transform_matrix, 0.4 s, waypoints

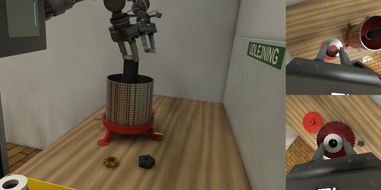R 534 -8 323, 28 27 -92, 69 -73 0, 55. L 605 238 343, 28 -27 -92, -69 -72 1, 39. Base. Camera 600 -858 426, -1 96 -28, 100 3 7
right matrix: 0.670 0.687 0.282 0.534 0.633 -0.727 0.268 -0.008 0.389 -0.001 -0.921 0.323; gripper: 0.055
left matrix: 0.670 -0.689 0.278 0.605 -0.634 -0.725 -0.270 0.238 0.387 0.005 -0.922 0.343; gripper: 0.039
base: 0.000 0.000 0.000

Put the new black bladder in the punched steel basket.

right matrix: 0.670 0.687 0.281 0.534 0.633 -0.727 0.267 -0.008 0.388 -0.001 -0.922 0.248; gripper: 0.053
left matrix: 0.670 -0.689 0.278 0.605 -0.633 -0.725 -0.270 0.238 0.388 0.005 -0.922 0.343; gripper: 0.000
